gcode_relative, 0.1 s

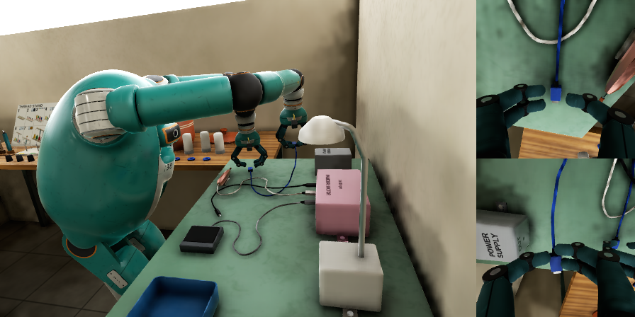R 560 101 103, 3 17 -98, -100 9 -1, 9, tips 0 -16 129, 12 7 130, -12 14 130. L 401 163 23, 1 17 -99, -100 2 -1, 27, tips 0 23 129, 12 -22 130, -12 -21 130. Base. Camera 384 -936 434, -2 95 -32, 100 -1 -9

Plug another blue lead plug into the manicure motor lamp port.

T1 G91 G1 X0.0 Y0.0 Z0.0 A0.0 B0.0 C0.0 S0.0
T2 G91 G1 X0.3 Y0.3 Z-6.1 A0.0 B0.0 C0.0 S26.2
T2 M100 (thumb) 0.0 3.8 2.4
T2 M100 (index) 0.0 -1.8 1.8
T2 M100 (middle) 0.0 -1.9 1.7
